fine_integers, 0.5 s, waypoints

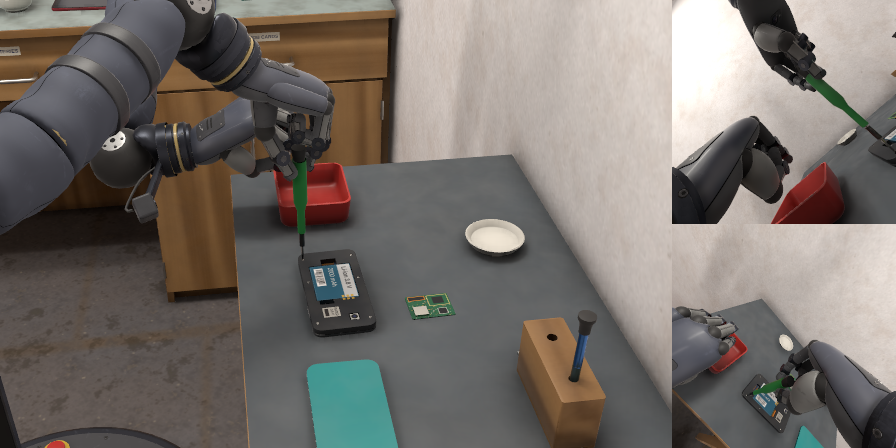R 411 -53 1019, 9 -3 -100, 90 44 6, 1, tips 11 35 124, 20 57 125, 6 45 63, -10 43 56, -22 42 50. L 404 64 963, 84 25 -49, -51 3 -86, 0, tips 21 -44 80, 18 -48 125, 6 -43 74, -10 -40 67, -22 -39 60. Base. Camera 509 -868 1489, -6 83 -56, 100 7 -1
41131,-5283,101902,16216,25833,248,143,1093,3463,12365,1992,5708,12474,638,4504,6295,-1028,4301,5587,-2207,4212,5038,40415,6409,96261,-16077,14331,-6671,0,2092,-4434,8035,1762,-4791,12461,605,-4336,7432,-1008,-3985,6659,-2232,-3868,5993,0,0,0

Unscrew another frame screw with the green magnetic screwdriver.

41124,-5332,101936,16210,25885,148,0,2361,5726,11490,1976,3587,11496,635,4512,6297,-1062,4237,5562,-2168,4216,5036,40474,6402,96226,-16081,14339,-6662,0,2097,-4401,7983,1723,-4765,12435,632,-4354,7554,-1006,-3985,6650,-2205,-3891,6005,65,-4,7
